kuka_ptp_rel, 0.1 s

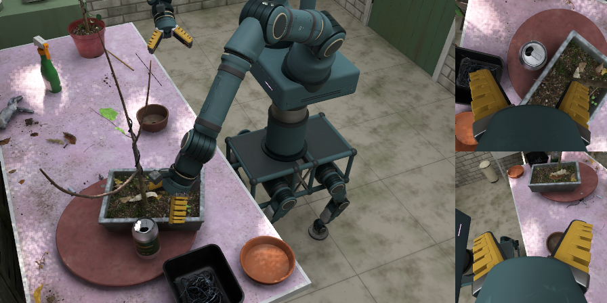R joints -9 29 -14 123 66 50 39, 478 -46 292, 9 84 -54, 99 -12 -3, 87. L joints 13 49 -29 78 48 21 117, 673 493 182, 54 7 -84, 13 -99 0, 87. Torso joints 133. Camera 813 1239 1086, -28 -67 -69, -93 38 1

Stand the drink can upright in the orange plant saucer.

L: PTP_REL {A1 0.12, A2 0.55, A3 -0.07, A4 -0.72, A5 0.00, A6 0.20, A7 0.22}
L: GRIP(87.0)
